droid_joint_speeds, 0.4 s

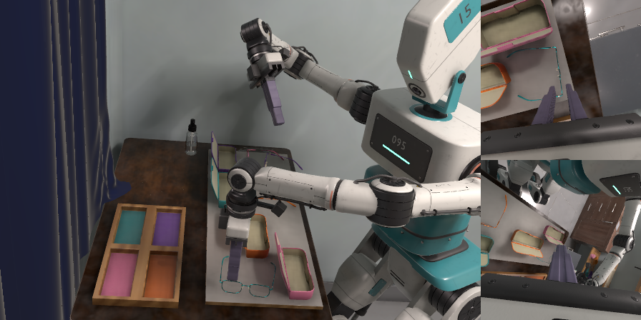R joints 101 83 -70 110 -39 91 -139, 340 -248 328, 0 71 -71, 0 71 71, 0. L joints 95 -1 -102 51 -80 84 -161, 566 0 80, 1 1 -100, 52 85 1, 24. Torso joints 270. Base. Camera 1082 894 940, -43 -76 -48, -89 44 10

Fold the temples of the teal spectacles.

[0.00, 0.00, 0.00, 0.00, 0.00, 0.00, 0.00, 1.00, 0.00, 0.01, 0.00, 0.00, 0.00, 0.00, -0.01, 0.81, 0.000, 0.000, 0.000, 0.000]
